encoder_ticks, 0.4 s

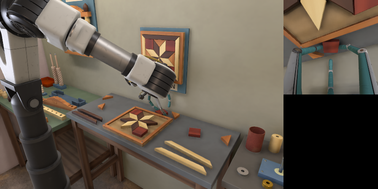R joints 44 44 -78 102 27 -74 27, 608 -245 23, 40 -15 -90, 74 63 22, 62, tips 0 -37 200, 33 19 200, -32 18 200. Torso joints 496. Base. Camera -253 -787 563, 71 58 -40, 62 -78 -4
2552,2553,1164,3211,2360,1208,2359,62,0,-37,200,33,19,200,-32,18,200,496,0,0,2048

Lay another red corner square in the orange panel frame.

2555,2557,1167,3222,2364,1199,2359,38,0,-28,198,22,11,197,-21,13,198,496,0,0,2048
